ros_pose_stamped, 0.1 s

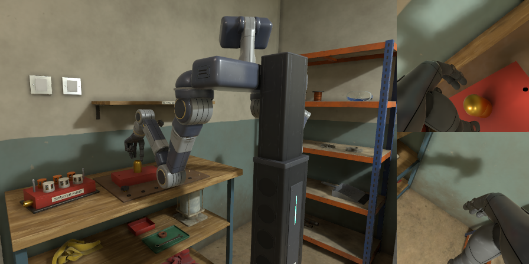R 231 -663 113, 0 0 -100, 100 0 0, 96, tips 15 -12 123, 21 106 124, 4 106 125, -13 107 122, -28 104 102. L 552 173 124, 0 0 -100, -100 -1 0, 64, tips 15 -7 125, 24 -86 125, 6 -86 125, -10 -40 66, -21 -39 60. Base. Camera -487 698 398, 74 -66 -13, -67 -74 0
right_pose: {position: {x: 0.2312, y: -0.6627, z: 0.1135}, orientation: {x: -0.707, y: -0.707, z: 0.000, w: 0.002}}
right_gripper: {position: 0.0960}
right_thumb: {thumb_x: 0.0149, thumb_y: -0.0120, thumb_z: 0.1231}
right_index: {index_x: 0.0211, index_y: 0.1056, index_z: 0.1242}
right_middle: {middle_x: 0.0039, middle_y: 0.1063, middle_z: 0.1253}
right_ring: {ring_x: -0.0125, ring_y: 0.1067, ring_z: 0.1216}
right_little: {little_x: -0.0281, little_y: 0.1043, little_z: 0.1022}
left_pose: {position: {x: 0.5517, y: 0.1732, z: 0.1236}, orientation: {x: 0.712, y: -0.702, z: -0.001, w: 0.001}}
left_gripper: {position: 0.0641}
left_thumb: {thumb_x: 0.0151, thumb_y: -0.0071, thumb_z: 0.1245}
left_index: {index_x: 0.0238, index_y: -0.0860, index_z: 0.1252}
left_middle: {middle_x: 0.0063, middle_y: -0.0863, middle_z: 0.1251}
left_ring: {ring_x: -0.0097, ring_y: -0.0401, ring_z: 0.0657}
left_little: {little_x: -0.0214, little_y: -0.0387, little_z: 0.0597}
base: {forward: 0.0000, left: 0.0000, turn_left: 0.000}

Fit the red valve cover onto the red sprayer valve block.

right_pose: {position: {x: 0.2312, y: -0.6628, z: 0.1136}, orientation: {x: -0.707, y: -0.707, z: 0.001, w: 0.001}}
left_pose: {position: {x: 0.5514, y: 0.1727, z: 0.1161}, orientation: {x: 0.712, y: -0.703, z: -0.001, w: 0.001}}
left_gripper: {position: 0.0581}
left_thumb: {thumb_x: 0.0151, thumb_y: -0.0111, thumb_z: 0.1245}
left_index: {index_x: 0.0237, index_y: -0.0810, index_z: 0.1252}
left_middle: {middle_x: 0.0063, middle_y: -0.0813, middle_z: 0.1251}
left_ring: {ring_x: -0.0097, ring_y: -0.0400, ring_z: 0.0657}
left_little: {little_x: -0.0208, little_y: -0.0386, little_z: 0.0597}
base: {forward: -0.0001, left: 0.0001, turn_left: 0.000}
